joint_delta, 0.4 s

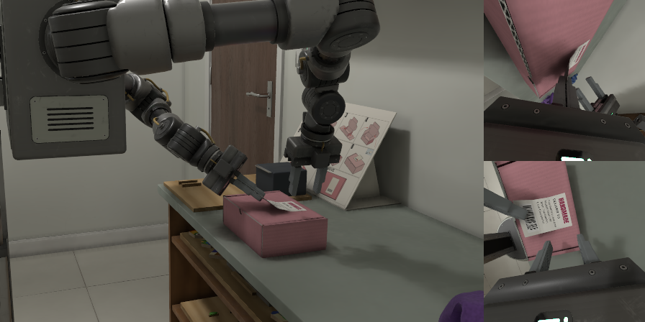R joints 100 13 -117 91 -46 11 83, 553 -35 937, 2 31 -95, 100 -4 1, 49. L joints 56 38 -101 125 11 -51 -3, 478 46 907, 63 -58 -51, 62 -1 79, 0. Torso joints 766. Camera -58 -1097 1264, 39 90 -22, 92 -39 2

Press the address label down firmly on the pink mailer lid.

R478300449321414541520463 L472499503491528510463499 T499
